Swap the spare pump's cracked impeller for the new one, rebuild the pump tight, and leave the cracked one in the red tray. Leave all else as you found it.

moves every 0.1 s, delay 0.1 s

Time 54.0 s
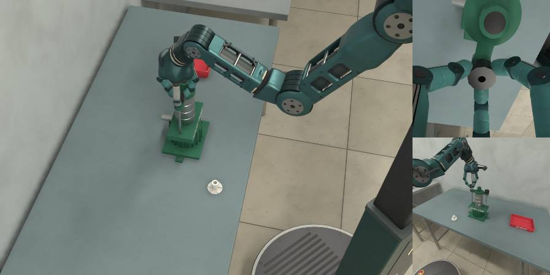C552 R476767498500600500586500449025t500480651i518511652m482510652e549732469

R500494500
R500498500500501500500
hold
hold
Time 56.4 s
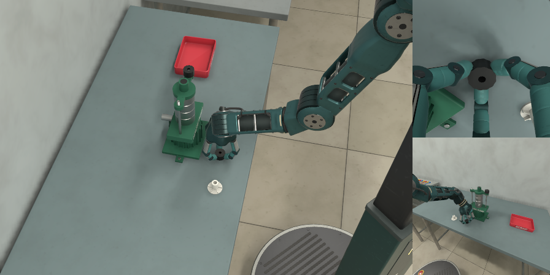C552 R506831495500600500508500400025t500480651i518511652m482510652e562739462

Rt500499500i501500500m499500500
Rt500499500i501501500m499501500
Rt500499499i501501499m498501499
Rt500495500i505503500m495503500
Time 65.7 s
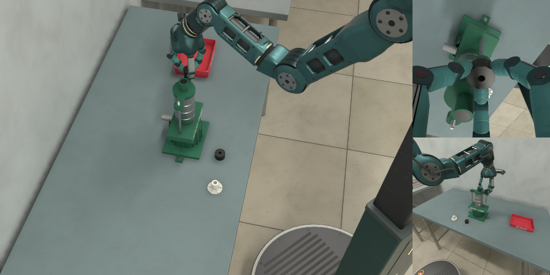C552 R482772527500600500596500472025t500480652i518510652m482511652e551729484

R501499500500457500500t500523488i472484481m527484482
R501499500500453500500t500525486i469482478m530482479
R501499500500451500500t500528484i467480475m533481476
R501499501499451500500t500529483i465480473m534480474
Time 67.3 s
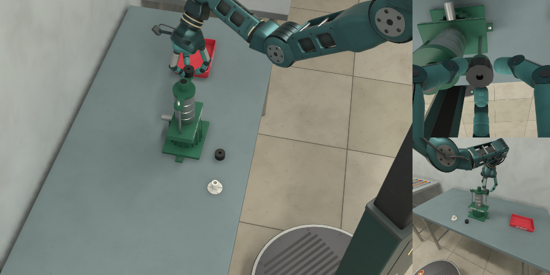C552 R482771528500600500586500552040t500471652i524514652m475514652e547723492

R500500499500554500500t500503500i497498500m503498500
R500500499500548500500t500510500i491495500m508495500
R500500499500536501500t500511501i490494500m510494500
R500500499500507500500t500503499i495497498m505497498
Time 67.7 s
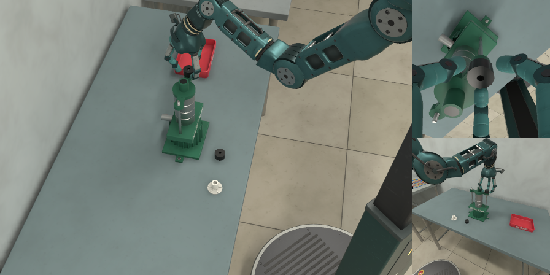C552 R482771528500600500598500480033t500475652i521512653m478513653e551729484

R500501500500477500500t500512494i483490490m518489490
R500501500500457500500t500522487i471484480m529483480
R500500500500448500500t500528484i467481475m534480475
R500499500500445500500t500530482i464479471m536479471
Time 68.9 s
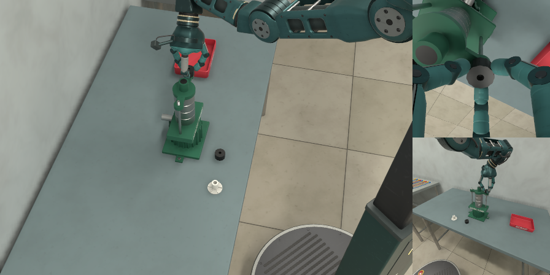C552 R482771527500600500526500597030t500476651i519511652m480512652e538709501

R501500500500552500500t500495500i505503500m495503500
R500500500500555500500t500493500i506503500m494504500
R500500499500555500500t500494501
R500501498500555500500t500498501i503502501
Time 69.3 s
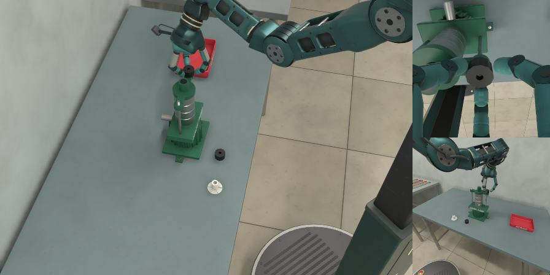C552 R482771528501600500586500552041t500470651i524514652m475514652e547723492

R500501499500555500500t500501501i499499501m502499500
R500500499501548501500t500507500i493496500m508495500
R500499499501536501500t500511500i490494500m510494500
R500500500500507500500t500504500i498499499m501499500
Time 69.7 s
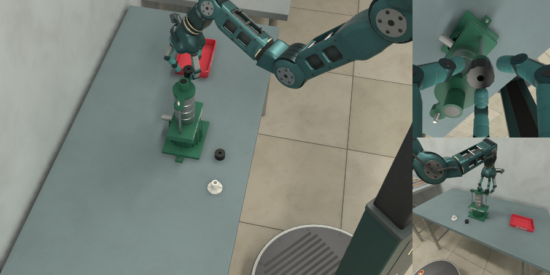C552 R482771527500600500598500480036t500473652i522513652m478513652e551729484

R500501500500477499500t500508497i489494495m510494495
R500501500500457499500t500517491i477487485m523487486
R500500500499448500500t500527485i467481476m533481476
R500499500499445500500t500529482i464479471m536479471
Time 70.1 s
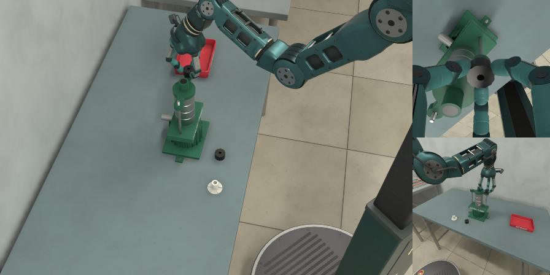C552 R483771527501600501599499517025t500478651i518510651m482510651e549725490

R500499500500444501500i465480472m535480472
R500499500500444501500
R500499500500446500500t500522488i472484481m528484481
R500499500500452500500t500508497i490494495m510494495
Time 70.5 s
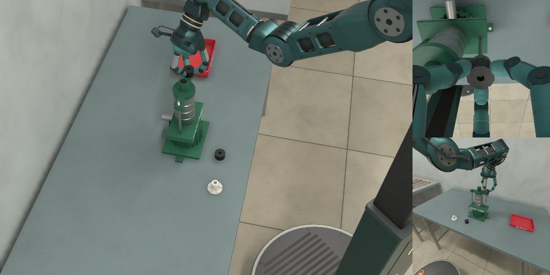C552 R482772527500600501562500578024t500479650i517510651m482510651e543716497

R500499500499464500500t500499500i500500501m500500501
R500499500499493500500t500499500i501500500m499500500
R500499500500523500500t500498500i501501500m499501500
R501500500501543500500t500498499i502501499m499501499
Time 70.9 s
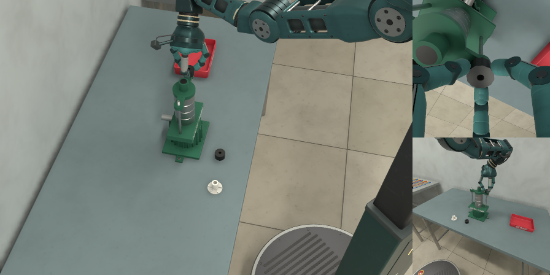C552 R482771528500600500525500597029t500476651i519511652m480511652e538709501

R501500500500552500500t500495500i505503500m496503500
R500500499500555500500t500494501i506503501m494503501
R500500499500556500500t500494501i506503501m495503501
R500501499500555501500t500498501
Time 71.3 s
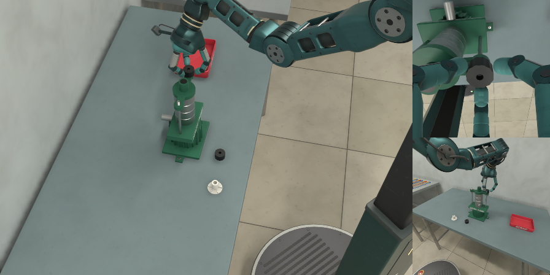C552 R482771528501600500586499552039t500471652i524514652m476514652e547723492

R500501499500554501500t500501501i499499501m502499501
R500500499500548500500t500508501i493496501m507496501
R500499499500536500500t500511500i490494500m510494500
R500500500500507500500t500504499i495497498m505497498
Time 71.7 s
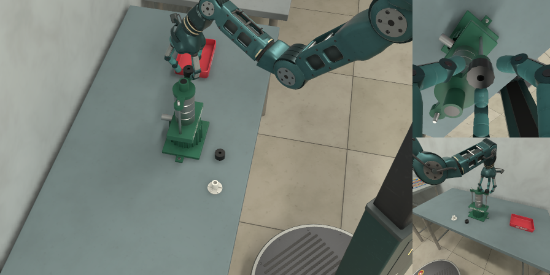C552 R483771527500600500599500486039t500472653i524514653m476514653e551728485

R500501500500477500500t500513494i483490491m518490490
R500501500500457500500t500523487i472484480m530483479
R500500500500448500500t500524487i471483480m530483479
R500499500500445500500t500526486i469482478m532481477
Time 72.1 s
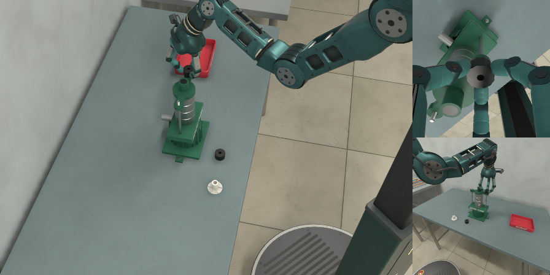C552 R483771527500600500599500517025t500478651i518510651m482510651e549725490

R500499501500444500500t500529483i466480474m535480473
R500499500500444500500t500530482i465480472m536479471
R500499500500446500500t500523488i472484481m529483480
R500499500499452500500t500508497i490494495m511494495
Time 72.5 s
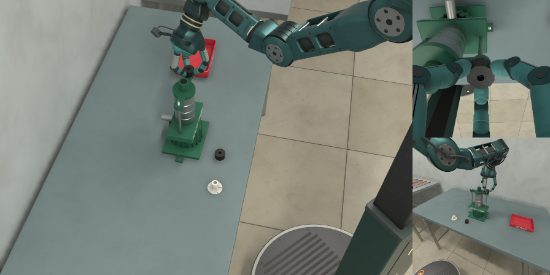C552 R482771527500600501554499584024t500479651i517510651m482510651e540713499

R500499500499461500500t500499500i501500500m499500500
R500499499500477500500t500499500
R500499499t500498500i501501500m499501500
Rt500498500i501501500m499501500
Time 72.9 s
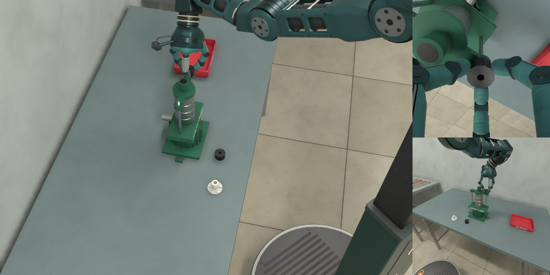C552 R482771527500600500509500600029t500477651i520511651m480511652e534703502

Rt500495500i505503500m495503500
Rt500494500i506504500m494504500
Rt500496501
R500501501t500498501i503502501
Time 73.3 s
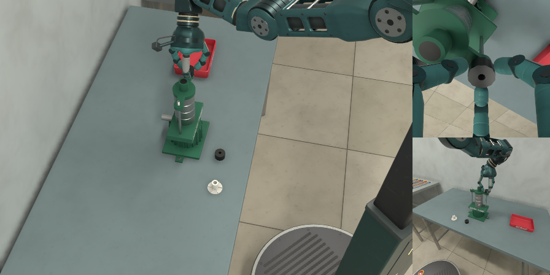C552 R482771527500600500510500600038t500472651i523513651m477513652e534703502

Rt500499501
R500501501
hold
hold
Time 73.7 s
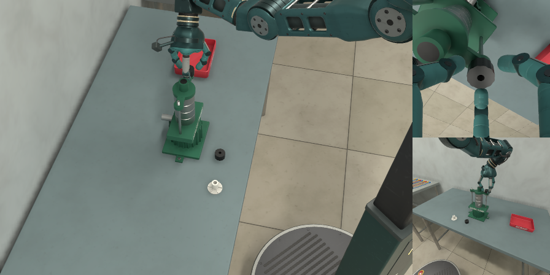C552 R482771527500600500510500600044t500470653i527515652m474515652e534702503

hold
R499500500500516500500
R500500500500533500500
R501501500500544500500
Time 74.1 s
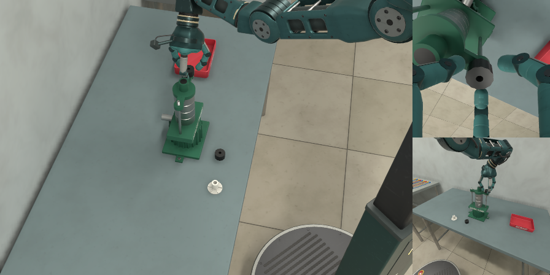C552 R482772528500600500533500594044t500470653i526515652m474515652e537709501

R501500499500551500500
R501500499500555500500
R500500499500556500500
R500500499500555501500
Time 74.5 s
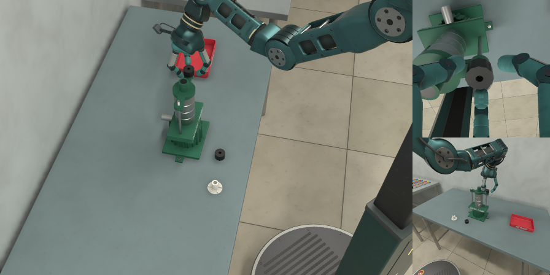C552 R482772528501600500591499542044t500470653i526515652m474515652e547723492

R500500499500554501500t500503500i498499500m502499500
R500500499500548500500t500509500i493496500m506496500
R499500499500536500500t500512500i490494500m510494500
R499501500500507500500t500505500i491495500
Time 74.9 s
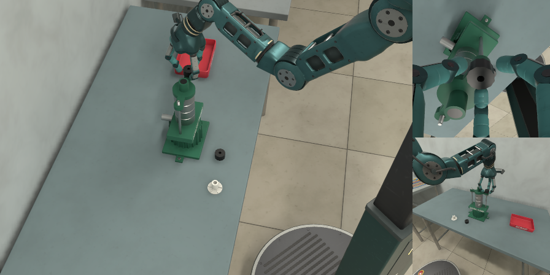C552 R482771528500600500597500475032t500477653i521512653m478513652e551729484

R500501500500477500500t500502500i495497500m504498500
R501501500500457499500t500505498i495497498m504498498
R500501500500448500500t500513494i487492492m513492493
R500501501500445500500t500520490i478487486m521487487
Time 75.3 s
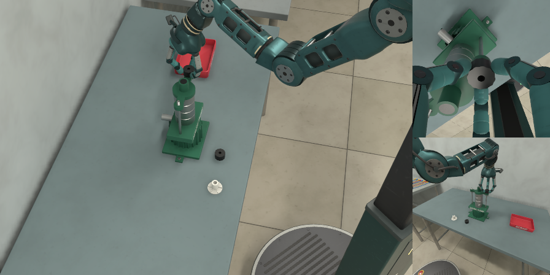C552 R482772527500600501596500527027t500479653i519511653m481511652e549725490

R501500501500444500500t500521489i477486485m523486485
R501500501499444500500t500520490i478487486m523486486
R500500501499446500500t500515493i483490491m517490491
R500499501500452500500t500505498i494496497m506496497
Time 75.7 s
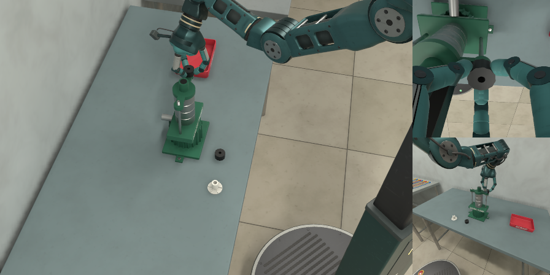C552 R482772527500600500545500589025t500480652i518510652m481511652e540712499

R500499501500463500500t500499500i501500500m499500500
R500499501500493499500t500499500m499501500
R500500501500523499500t500498500i501501500m499501500
R501500501500543500500t500498500i502501500m498501500
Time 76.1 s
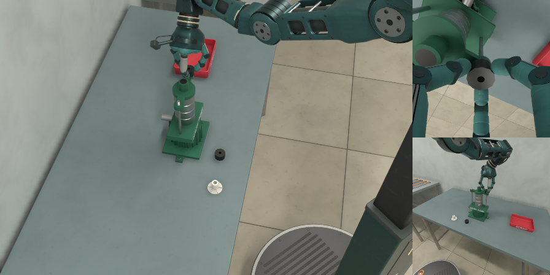C552 R482772527500600500532500595030t500477653i519511652m479512652e537709501

R501500500500552500500t500494500i505503500m495503500
R501500500500555500500t500492499i506504500m494504500
R500500500500555500500m496502500
R500500499500555500500t500497500
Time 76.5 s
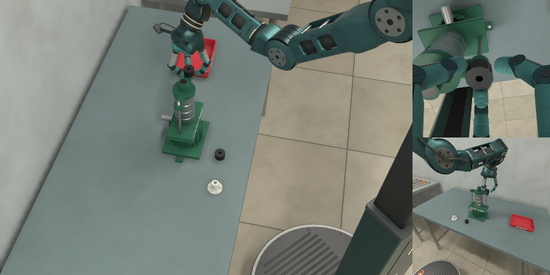C552 R482771528500600500590500543043t500469652i525514652m474515652e547723492

R500501498500554500500t500503500i498499500m502499500
R500500499500548500500t500509500i492495500m507496500
R499500499500536501500t500511500i490494500m510494500
R499500500501507501500t500503500i499500500m502499500
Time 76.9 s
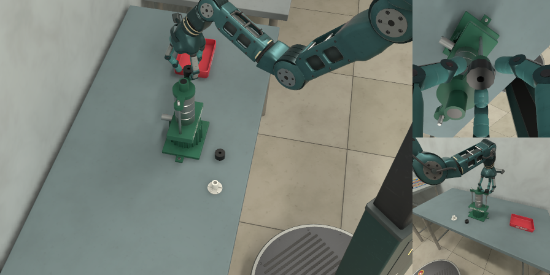C552 R482771528500600500597500475031t500476652i520511652m479512652e551729484

R500501499500477500500t500504498i494496497m507496497
R500501500500457499500t500510495i485491492m514492492
R500500501500448499500t500516493i478488488m521488489
R500499501500445500500t500517492i478487487m521488488
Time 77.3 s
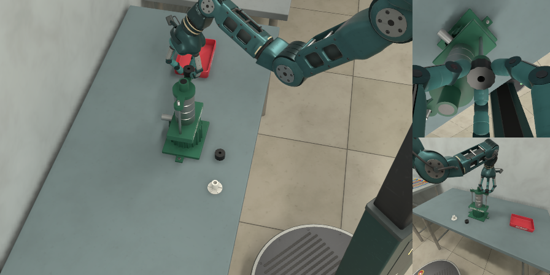C552 R482772527501600501596499527026t500478651i518510651m481511651e549725490

R500499500499445500500
R500499501499444500500
R500499501499445500500t500512495i484491491m516491492
R500499500500452500500t500504499i494497498m506497498
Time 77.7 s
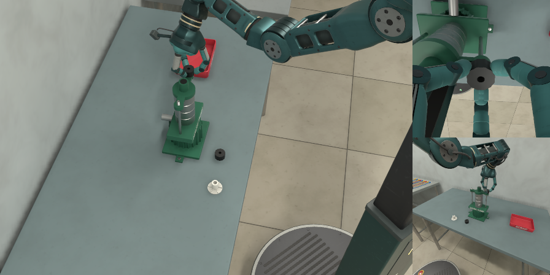C552 R482772527500600500545500589026t500479651i518510651m481511651e540712499

R500499500500464500500t500499500i501500500m499500500
R500499500500493500500t500499500i501501500
R500500501500523500500t500498500i501501500m499501500
R500500501500543500500t500498500i502501500m499501500
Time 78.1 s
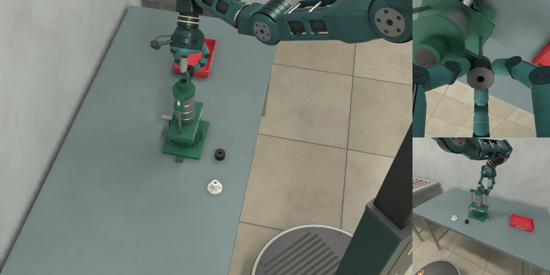C552 R482772528500600500532500595030t500476652i519511652m479512652e538709501

R501500500500552500500t500495500i505503500m496502500
R501500499500555500500t500494500i506503500m495503500
R500500499500555500500
R500500499500555500500t500498501i503502501m497502501
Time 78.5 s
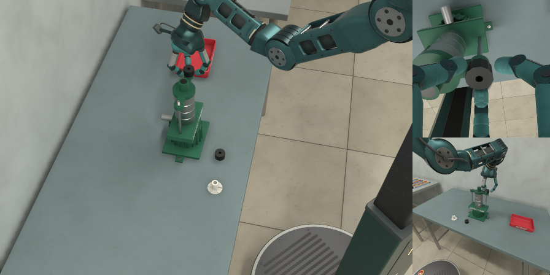C552 R482771528501600500586499552040t500471652i524514652m476514652e545720494

R500500499500554501500t500502501i499499501m501499501
R500500499500548501500t500508501i493496501m507496501
R500500499500536500500t500512500i490494500m510494500
R500500499500507500500t500506498i493496497m507496497
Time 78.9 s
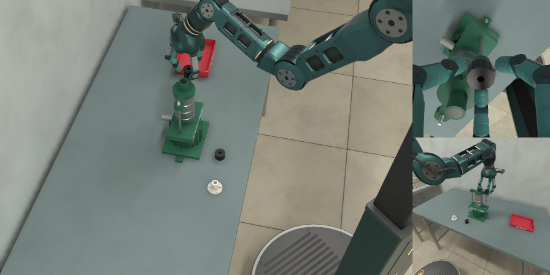C552 R482771528500600500598500480035t500474653i522513653m477513653e551728485

R500501499500477500500t500511495i485492493m515491493
R500501500500458500500t500516492i480488488m521488488
R500500500500448500500t500514494i483490491m517490491
R500499500500445500500t500515493i482489490m519489490
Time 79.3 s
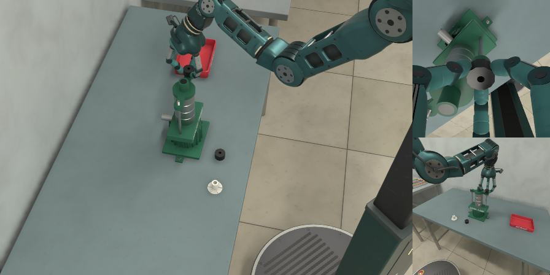C552 R482772527500600500596500527026t500479652i518510651m481511652e549725490

R500499501500444500500t500517492i480488488m521488488
R500499501500444500500i479487487m522487487
R500499501500446500500t500513494i484490491m517490491
R500499500499452500500t500504498i494497497m506497497
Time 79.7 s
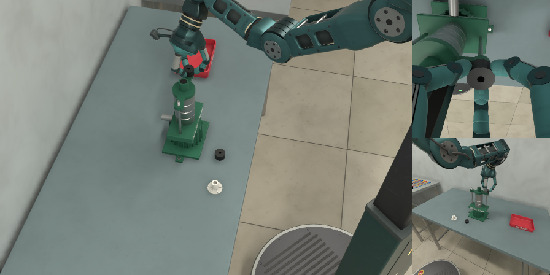C552 R482772527500600501545500589026t500479652i518510651m481511652e540712499

R500499500499464500500t500499500i501500500m499500500
R500499500500493500500t500499500i501501500m499501500
R500500500501523500500t500498500i501501500m499501500
R501500500501543500500t500498500i502501500m499501500
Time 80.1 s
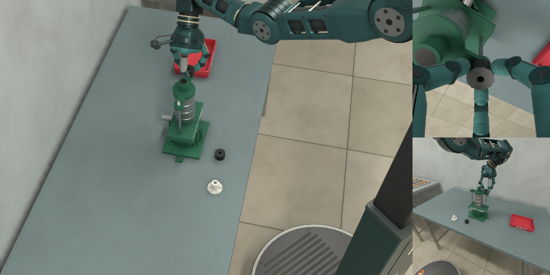C552 R482772528500600500532500595030t500476652i519511652m479512652e538709501

R501500500500552500500t500494500i506503500m495503500
R500500500499555500500t500493500i506503500
R500500500500556500500t500495500
R500500499500555500500i503502500
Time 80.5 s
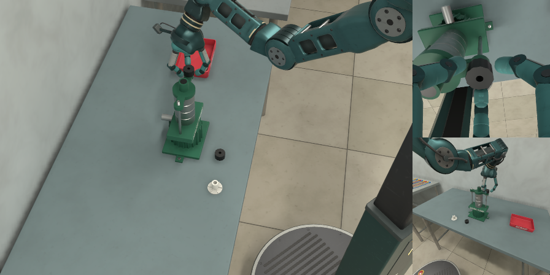C552 R482771528501600500586500552041t500470652i524514652m475514652e545720495

R500501498500554501500t500502501i499499501m502499501
R500500499500548501500t500508501i493496501m507496501
R500500499500536500500t500511500i491495500m510494500
R499500500500507500500t500503499i497498499m504498499
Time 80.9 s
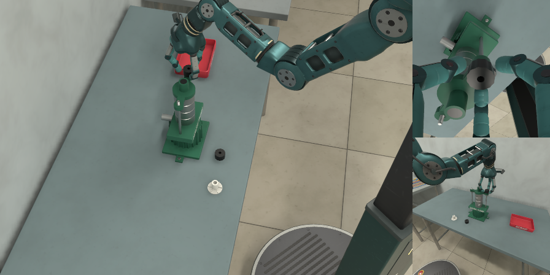C552 R482771528500600500597500475032t500476653i521512653m479512653e551729484

R500501500500477500500t500508496i490494495m511494494
R500501500500457500500t500512494i484491491m517490490
R500500501500448500500t500514494i483490491m518489490
R500499501500445500500t500515494i481489490m519489490
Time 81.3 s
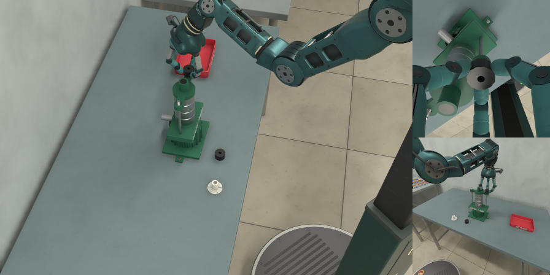C552 R482772527500600500596500527026t500478651i518510651m482511651e549725490

R500499501500444500500t500516493i480488489m522487488
R499499501500444500500t500517492i479488488m523487487
R499499501500445500500t500513495i484491492m517490491
R499499501499452500500t500504498i494497497m506496497
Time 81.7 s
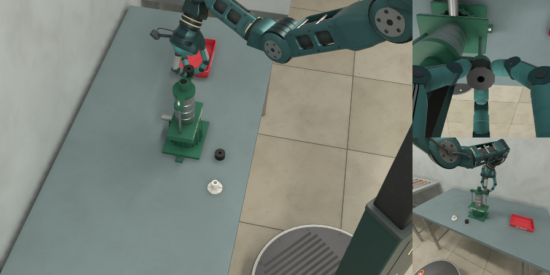C552 R482772527500600501545499589025t500478651i518510651m482511652e540712499

R500499500499461500500t500499500i501500500m499500500
R500499500500477500500t500499500i501501500m499501500
R500499500500492499500t500498500i501501500m499501500
Rt500498500i502501500m498501500
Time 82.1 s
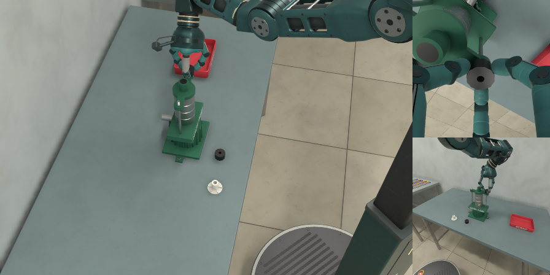C552 R482771527499600500510500600030t500476652i520511652m480512652e534703503

Rt500495500i505503500m495503500
Rt500495500i505503500m494503500
R500500500i505503500
Rt500498501i503502501
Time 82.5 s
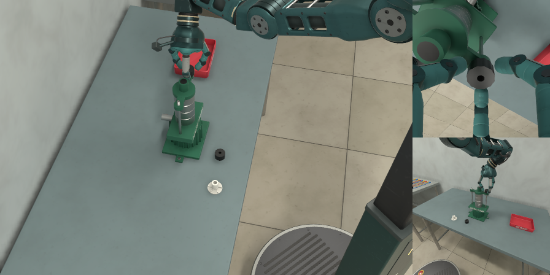C552 R482771527500600500510500600040t500471652i524514652m475514652e534702503

R500500500500511500500t500499501
R500500500500527500500
R501501500500541500500t500499500
R501500500500550500500
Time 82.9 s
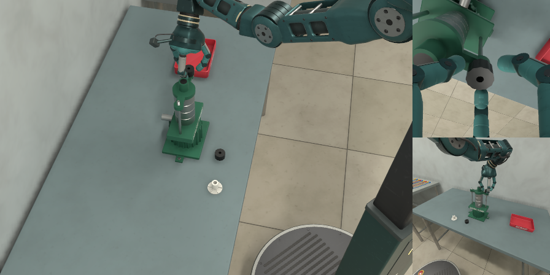C552 R482771528500600500544500590044t500470653i526515652m474515652e539711500

R501500499500554500500
R501500499500555500500
R500500499500555500500
R499500499500555500500t500501500i499499500
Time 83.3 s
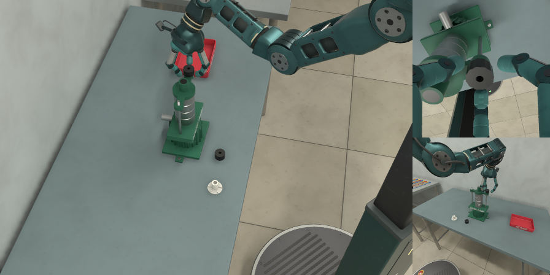C552 R482771528501600500596499529045t500469652i526515652m474515652e548724490

R500500499500550500500t500507500i494497500m505497500
R500500499500542501500t500512500i490494500m510494500
R500500500501516500500t500511500
R500500500501484500500t500503499i495497498m504498499
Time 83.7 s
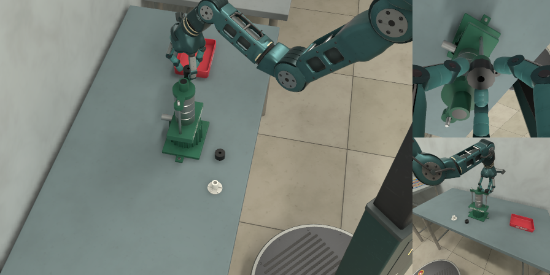C552 R482771527500600500597500475028t500478653i520511653m480512653e551729484

R500501500500462500500t500509495i488493493m511493494
R500501500499450500500t500516491i479488487m520489488
R500500501499445500500t500519491i477486486m522487487
R500499501500445500500
